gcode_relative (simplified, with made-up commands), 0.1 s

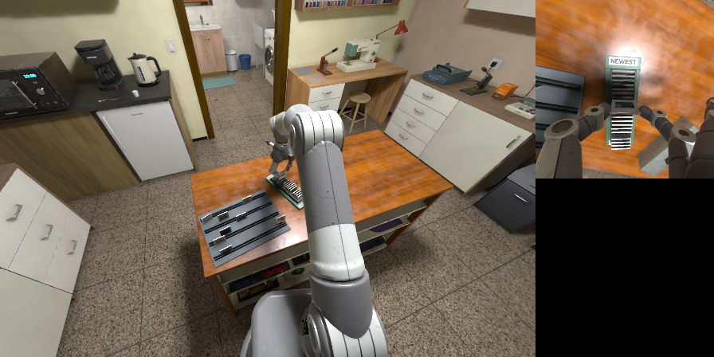R 735 27 117, 5 -7 -100, 58 -81 9, 45, tips 0 -35 177, 30 126 156, 0 34 179, -30 126 156. Camera 20 151 833, 68 -5 -73, -7 -100 0

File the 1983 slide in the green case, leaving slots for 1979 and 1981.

G91 G1 X-0.9 Y1.3 Z-6.9 A-1.2 B-0.9 C0.0 S30.6
